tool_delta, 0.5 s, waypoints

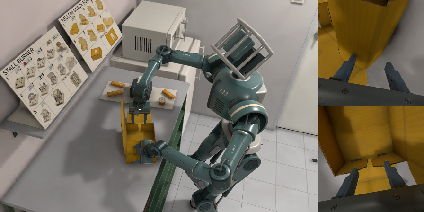R -51 1229 1326, -2 100 -1, -100 -2 -8, 56. L -56 1227 1084, -53 72 45, 6 56 -83, 63. Base. Camera 1308, 3 64 77, 100 -5 0

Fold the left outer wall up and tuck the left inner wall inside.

R497503511502500500501 L519492531465484524484 B500500500
